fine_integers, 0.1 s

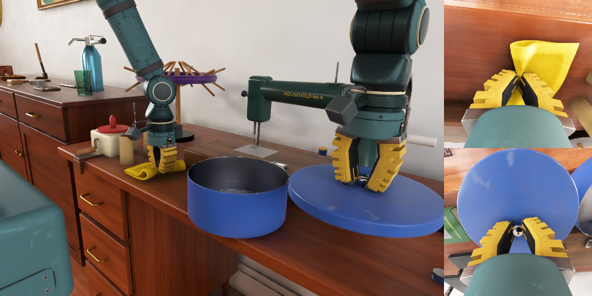R 517 -339 142, 0 0 -100, 0 100 0, 14. L 540 149 25, 0 0 -100, 7 100 0, 2. Camera 90 -449 299, 72 63 -29, 66 -75 2
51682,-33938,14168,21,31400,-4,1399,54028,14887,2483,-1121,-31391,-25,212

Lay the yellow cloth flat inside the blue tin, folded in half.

51664,-33951,14228,27,31401,-24,325,54055,14656,5443,-1124,-31396,-14,249
